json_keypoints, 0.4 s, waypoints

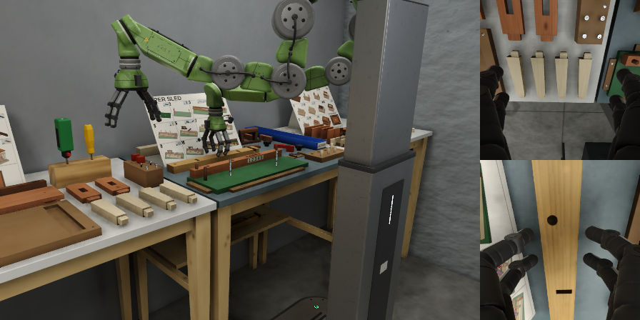R 536 105 49, 0 0 -100, -100 2 0, 59, tips 18 -37 146, 18 37 146, -18 38 146, -18 -37 146. L 411 528 243, 0 0 -100, 0 -100 0, 126, tips 18 74 147, 18 -74 147, -18 -74 147, -18 74 147. Base. Camera -621 1059 436, 70 -66 -27, -68 -73 1
{"right": {"points": [536.6, 104.7, 169.1, 575.4, 104.1, 48.9, 496.6, 106.0, 49.3], "thumb": [18.5, -37.5, 145.9], "index": [18.4, 37.4, 146.4], "middle": [-18.4, 37.5, 146.1], "ring": [-18.4, -37.1, 146.2]}, "left": {"points": [411.3, 528.6, 362.8, 411.0, 455.1, 243.0, 411.0, 601.2, 242.5], "thumb": [18.4, 74.0, 146.6], "index": [18.4, -74.1, 146.5], "middle": [-18.4, -74.1, 146.5], "ring": [-18.4, 74.1, 146.5]}, "base": [0.0, 0.0, 0.000]}

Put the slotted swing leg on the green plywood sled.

{"right": {"points": [538.3, 104.8, 148.7, 577.5, 104.4, 28.5, 498.2, 106.2, 28.8], "thumb": [18.4, -38.0, 145.9], "index": [18.4, 37.7, 146.4], "middle": [-18.4, 37.8, 146.1], "ring": [-18.4, -37.8, 146.2]}, "left": {"points": [411.2, 528.6, 362.8, 411.1, 455.1, 243.0, 411.1, 601.2, 242.5]}, "base": [0.1, -0.1, 0.000]}
